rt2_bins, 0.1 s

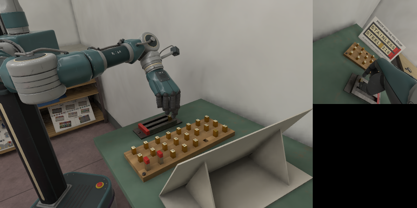R 623 -104 44, -1 -1 -100, 69 -73 0, 8, tips 15 30 125, 15 62 126, 6 43 69, -10 41 61, -22 40 55. Camera 738 -672 353, -24 87 -43, 97 23 -9

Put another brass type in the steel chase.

0 130 123 130 128 128 128 235 128 128 128 128 128 128 128 128 128 128 129 129 128 129 129
